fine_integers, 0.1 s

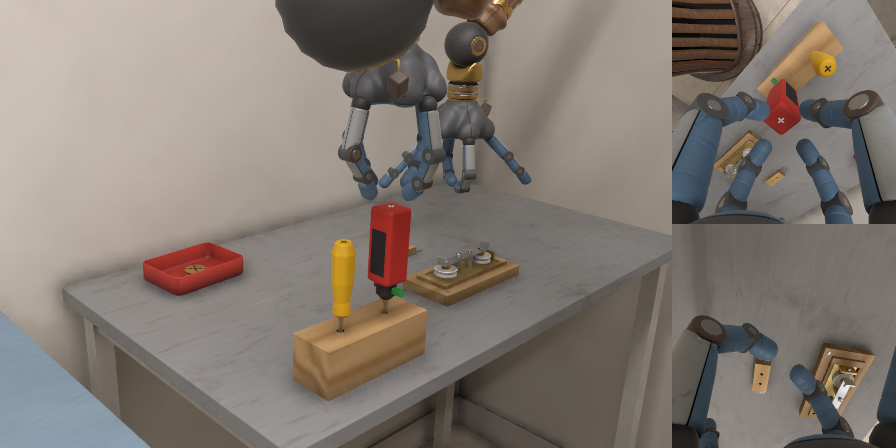R 294 -602 118, 0 0 -100, -18 98 0, 26, tips 0 -23 163, 146 0 157, 0 23 163, -146 0 158. L 449 -125 261, 0 0 -100, 71 70 0, 52, tips 0 37 178, 35 0 178, 0 -35 178, -35 0 178. Base. Camera 496 803 519, 2 -95 -32, -100 -3 2
29375,-60175,11824,-2852,31264,-42,2601,0,-2265,16252,14603,2,15736,6,2296,16287,-14561,2,15776,44933,-12517,26108,-12135,-28958,-49,5180,0,3662,17837,3478,12,17817,2,-3478,17798,-3470,18,17825,0,0,0

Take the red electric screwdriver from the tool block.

29389,-60186,11826,-2851,31264,-42,2589,0,-2274,16252,14610,2,15727,6,2281,16227,-14570,2,15767,44883,-12595,25922,-12133,-28959,-48,5369,0,3679,17849,3703,12,17839,2,-3605,17828,-3679,18,17847,-15,-5,0
